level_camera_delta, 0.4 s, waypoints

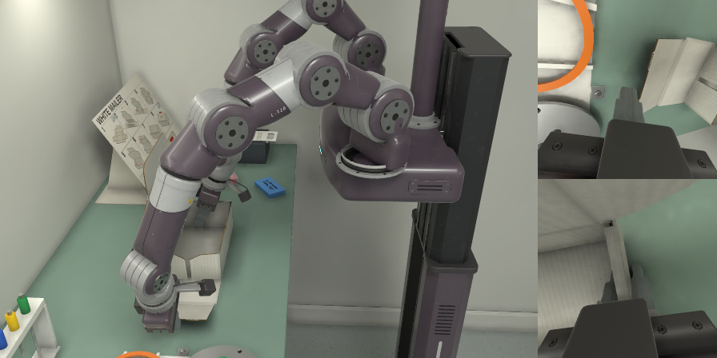R -201 779 1192, -37 93 7, 6 -5 100, 15. L -204 746 772, 3 91 41, 5 -41 91, 0. Base. Camera 1650, -1 48 88, 100 2 0

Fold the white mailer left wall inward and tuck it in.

R501505502504500502494 L497509505500500500500 B500500500
